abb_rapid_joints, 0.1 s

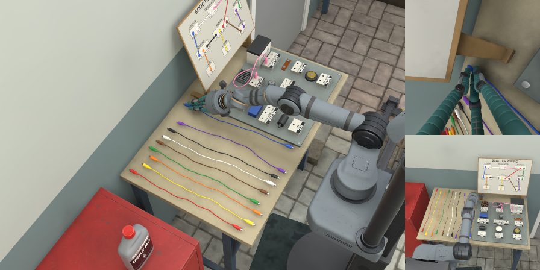R joints 83 -84 83 43 -38 -1 -111, 817 -139 7, 81 3 -58, -27 -87 -41, 10. Torso joints 772. Base. Camera 2 911 1653, 34 -46 -82, -85 -52 -6
MoveAbsJ [83.3,-84.4,83.0,43.3,-38.5,-1.0,-111.2], vmax, fine, tool0;
g_MoveTo 10.0;
Set_torso [771.8];
Set_base [0.0,0.0,0.0];

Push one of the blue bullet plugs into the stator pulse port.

MoveAbsJ [84.3,-86.6,79.1,46.1,-38.6,0.7,-110.8], vmax, fine, tool0;
g_MoveTo 8.8;
Set_base [0.0,-0.1,0.0];
